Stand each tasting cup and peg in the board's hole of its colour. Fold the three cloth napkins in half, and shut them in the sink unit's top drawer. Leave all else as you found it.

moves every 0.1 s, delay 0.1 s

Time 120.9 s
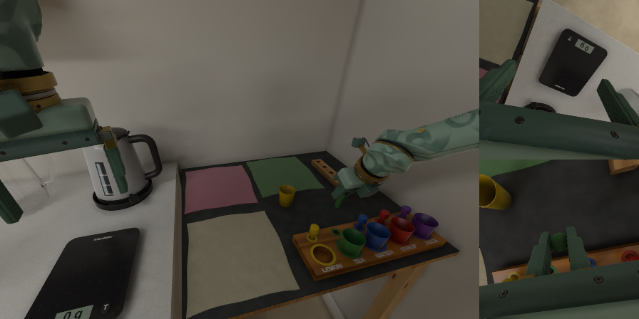C530 R572595363490590543597499524021e609501292 L445546302500600500412500453110e403500243 E472530

R489506471
R495511474
R499512481500500500500
R501509489
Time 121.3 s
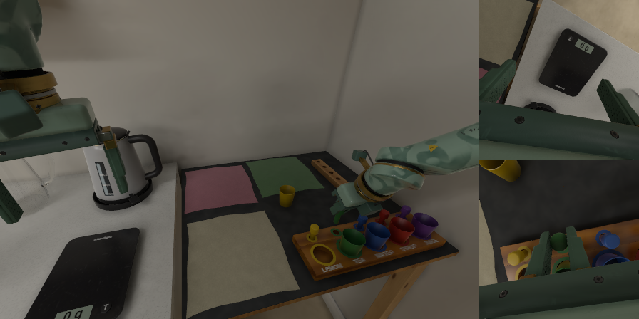C530 R567598350489590542597500525021e610500289 L445546302500600500412500453110e403500243 E472530

R501505495
hold
hold
hold
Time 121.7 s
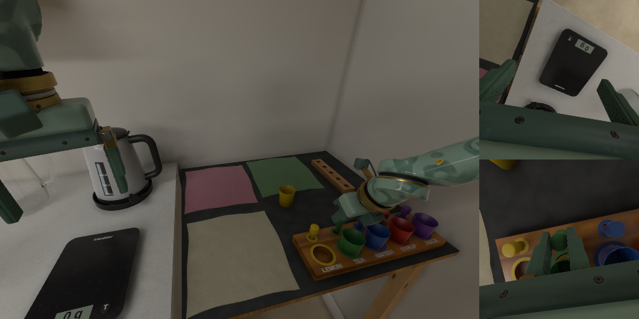C530 R567601347489590542597500524021e612502288 L445546302500600500412500453110e403500243 E472530

R500500499
R500501499e498499502
R500503499
R500503499
R500503499
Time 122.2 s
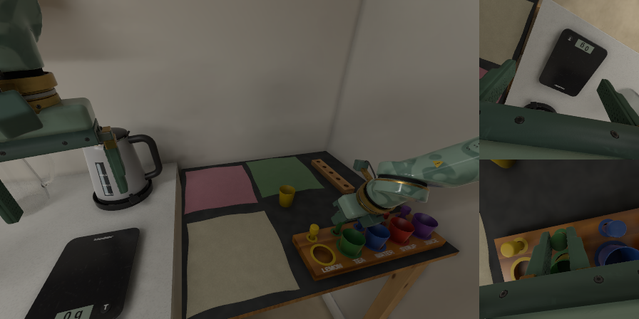C530 R567602347489590542597500524021e612503289 L445546302500600500412500453110e403500243 E472530

R500502499
R500502500
R500502500
R500502499
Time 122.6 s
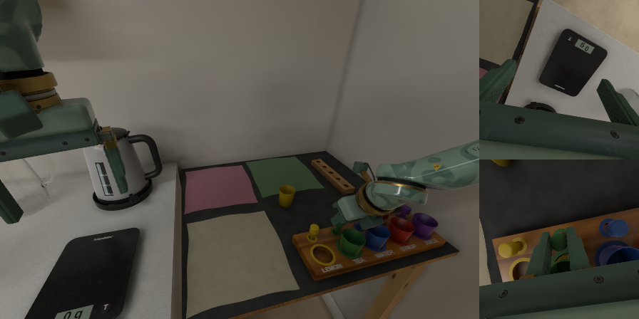C530 R567603347489590542597500524021e613503289 L445546302500600500412500453110e403500243 E472530

R500502499
R500502499
R500502499
R500502499
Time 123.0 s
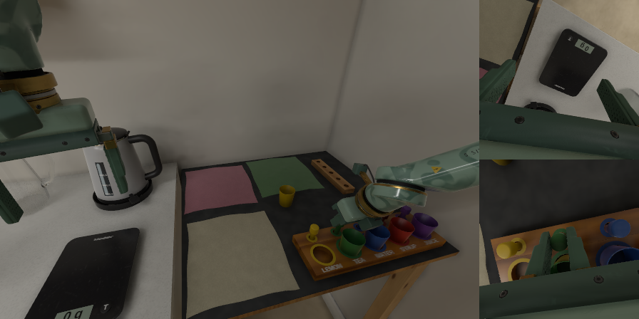C530 R567604347489590543597500524021e613505290 L445546302500600500412500453110e403500243 E472530

R500502499
R500502500
R500502500
R500502499
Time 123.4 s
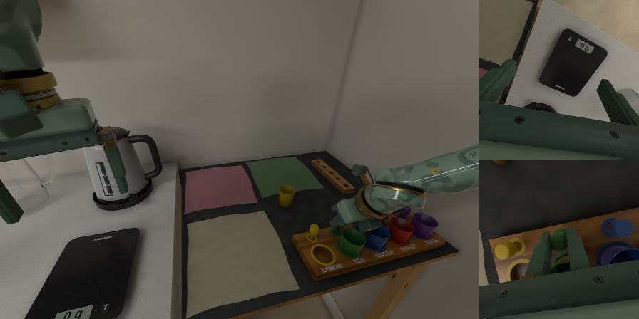C530 R567605347489590542597500524021e614506290 L445546302500600500412500453110e403500243 E472530

R501502499
hold
R500501499
R500502499
